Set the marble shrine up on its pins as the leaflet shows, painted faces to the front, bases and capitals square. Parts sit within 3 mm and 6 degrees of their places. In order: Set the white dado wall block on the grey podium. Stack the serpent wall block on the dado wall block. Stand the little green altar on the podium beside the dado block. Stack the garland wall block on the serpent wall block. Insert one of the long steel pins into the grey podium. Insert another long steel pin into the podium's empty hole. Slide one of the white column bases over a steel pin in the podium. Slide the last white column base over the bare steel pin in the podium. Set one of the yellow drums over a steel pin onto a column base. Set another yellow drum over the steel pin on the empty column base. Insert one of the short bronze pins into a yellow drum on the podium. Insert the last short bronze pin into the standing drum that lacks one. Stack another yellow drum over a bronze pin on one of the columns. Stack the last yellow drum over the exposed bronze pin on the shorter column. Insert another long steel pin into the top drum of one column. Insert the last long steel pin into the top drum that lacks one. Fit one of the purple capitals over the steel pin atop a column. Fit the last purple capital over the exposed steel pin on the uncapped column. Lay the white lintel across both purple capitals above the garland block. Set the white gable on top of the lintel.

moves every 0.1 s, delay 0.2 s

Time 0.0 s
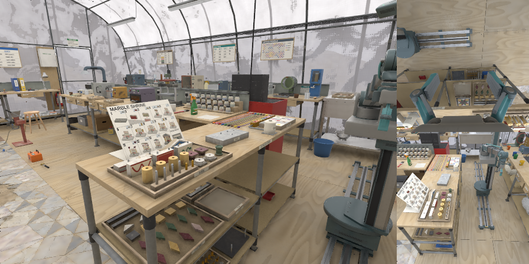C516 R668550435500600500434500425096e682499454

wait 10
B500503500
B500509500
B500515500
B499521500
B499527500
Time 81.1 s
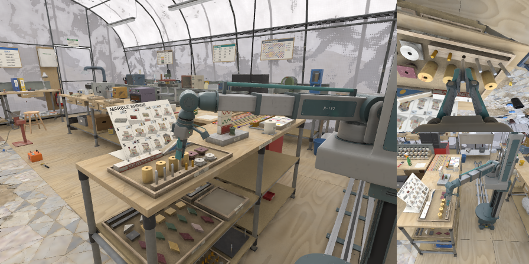C516 R487580455482598509458500409009e523525453

R540485558500488500500
R543494561500486500500
R544499561500485500500
R544501562500484500500
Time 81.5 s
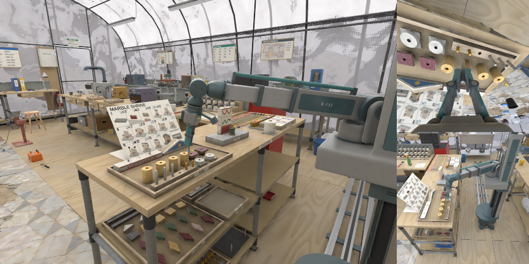C516 R496572468481598507466500406009e531520465

R544502562500484500500
R544502562501484500500
R544502562501484500500
R544502562501484500500
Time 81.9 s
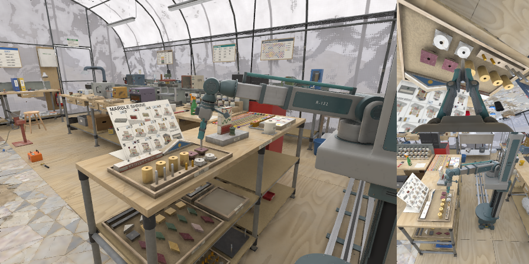C516 R509572488480598503482499402009e545520483

R544502562500484500500
R544502562500484500500
R544502562500483499500
R544502562501483499500
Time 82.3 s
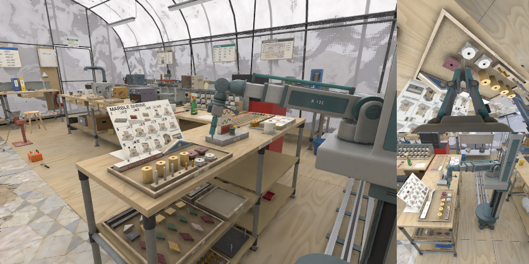C516 R523573508480598500500500400009e558521501

R544502562501484500500
R544502562501484500500
R544502562501484500500
R544502562501484500500
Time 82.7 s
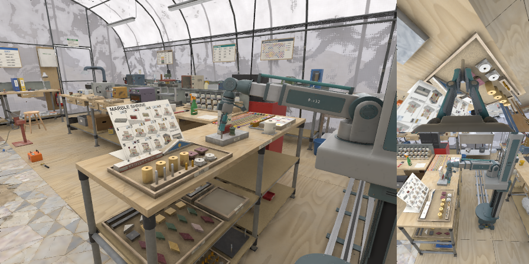C516 R537573528480598496518499402009e570521519

R544502562501484500500
R543502563500484499500
R542502564500483499500
R540502565500483499500
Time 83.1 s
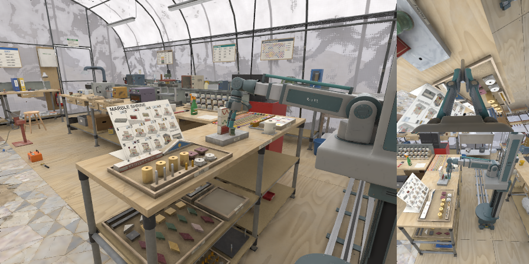C516 R551574548481598493535500406009e581522537

R539502565501483500500
R537502567501484500500
R533502568501484500500
R526502570501486499500
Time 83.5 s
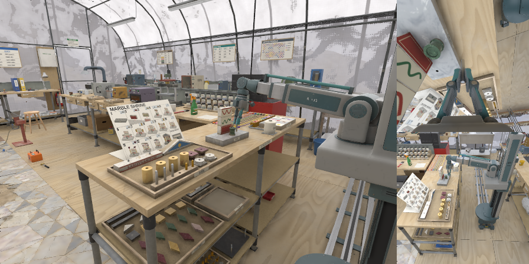C516 R563575568483598489552500414009e590522556

R517502571500487499500
R502503568500490499500
R488504563500493500500
R480507553501496500500
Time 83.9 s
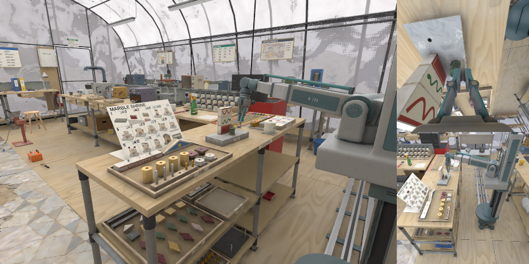C516 R572575590485598487565500424009e595522577

R480511543501498500500
R485515528
R492517515
R496516505
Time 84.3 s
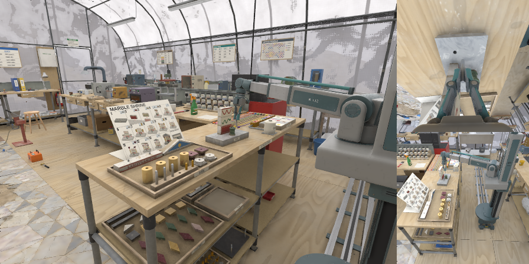C516 R568577608486598486570500428009e589524595

R499512501
R500508500
R500504500
hold
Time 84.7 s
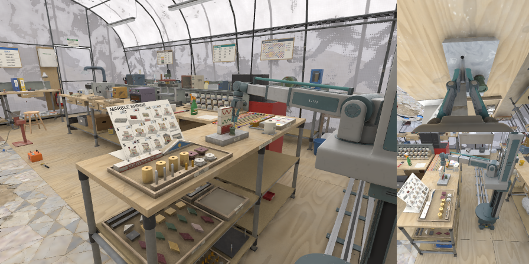C516 R566582612486598486570500428009e587528599

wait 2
R500502500
R500505500
R499507500
R499508500
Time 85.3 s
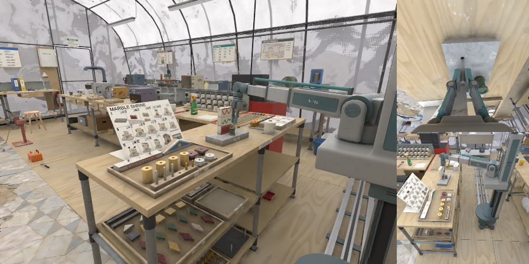C516 R566583612486598486570500428009e587529599

R500507500
R500507500
R500507500
R500508500
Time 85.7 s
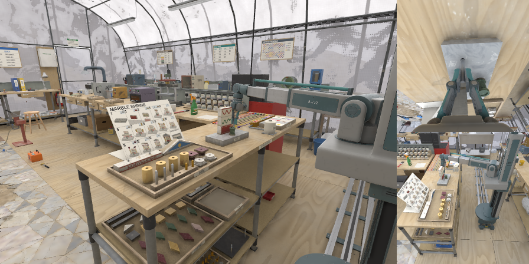C516 R565586612486598486570500428009e587531599

R500508500
R500508500
R500508500
R500508500
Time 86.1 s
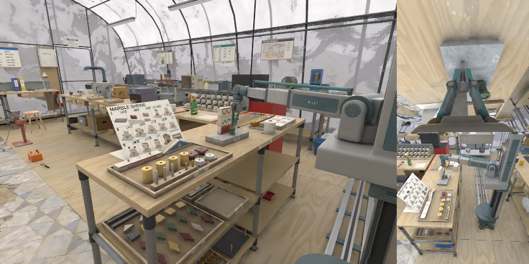C516 R565588612486598486570500428009e587533599

R500508500
R500507500
R500506500
R500505500500500500513
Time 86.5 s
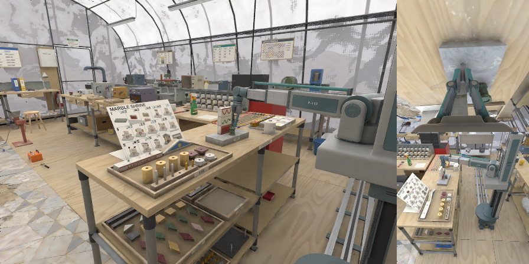C516 R565591612486598486570500428009e587535599

hold
hold
hold
hold
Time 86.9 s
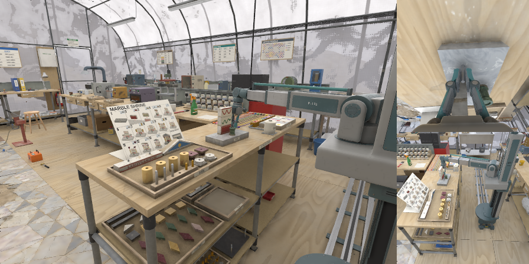C516 R565593612486598486570500428020e587537599

hold
hold
hold
R500492499
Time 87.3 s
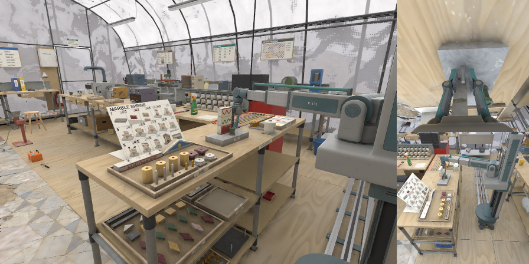C516 R565593612486598486570500428022e587537599

R500483499
R500472499
R501464498
R504456493500501500500
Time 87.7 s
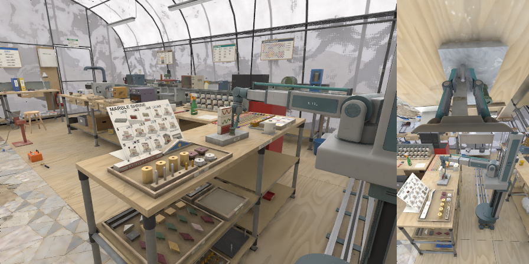C516 R565591612486598486570500428022e587535599

R508452485500502500503
R516458471500504500500
R521468459500507499500
R518482447500510499500
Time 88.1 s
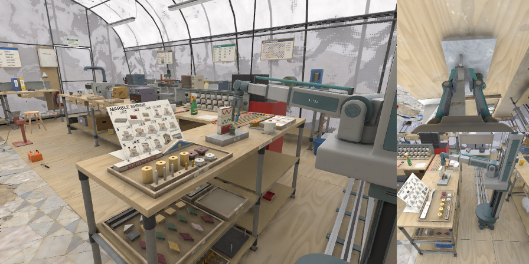C516 R567576609486598487569500428022e589521595

R510492440500513498500
R497498435500515498500
R486500433500516498500
R476501432500517498500
